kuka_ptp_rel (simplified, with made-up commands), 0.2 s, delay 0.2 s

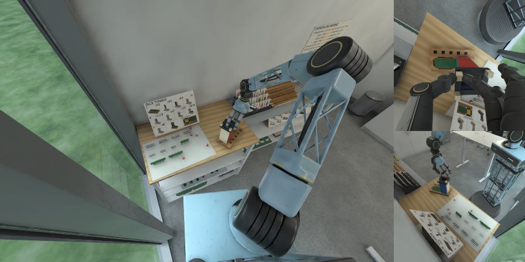R joints 41 55 36 97 141 -47 57, 717 -169 258, -7 5 -100, -72 69 8, 9, tips 0 -17 174, 30 94 176, 0 15 176, -30 95 176. Torso joints 763. Camera 14 196 1086, 60 -6 -80, -10 -100 0

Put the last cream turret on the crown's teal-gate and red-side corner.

PTP_REL {A1 -0.49, A2 0.10, A3 -0.38, A4 -0.09, A5 -0.42, A6 0.10, A7 0.53}
GRIP(0.0)
